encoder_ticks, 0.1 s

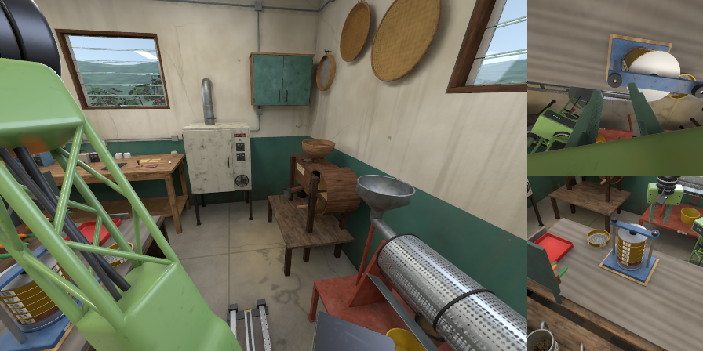R joints -5 19 103 0 58 132, 740 61 308, 0 0 -100, 80 -60 0, 42. Torso joints 619. Base. Head -68 22. Camera -25 108 698, 34 -86 -38, -93 -37 0
1990,2264,3224,2051,2703,3547,42,619,0,0,2048,1269,2302

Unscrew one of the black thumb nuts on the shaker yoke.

1989,2264,3224,2048,2702,3549,42,619,-1,1,2049,1270,2301
